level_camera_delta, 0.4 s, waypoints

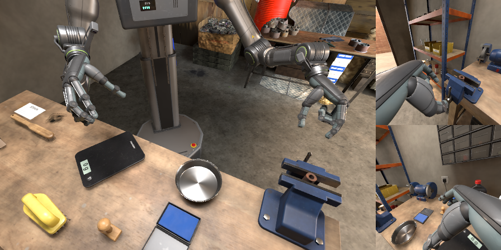R -228 326 412, 67 67 -33, -27 -20 -94, 114, tips 18 -13 147, 25 124 148, 5 125 149, -15 125 145, -33 123 122. L 387 413 398, -35 80 -48, -62 19 76, 36, tips 18 -22 148, 18 -99 149, 7 -51 88, -12 -48 79, -25 -46 71. Camera 1463, 0 71 71, 100 1 0

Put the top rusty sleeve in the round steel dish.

R500500500 L479471441515476499492t499497500i500508500m500499500r500500501l501500500
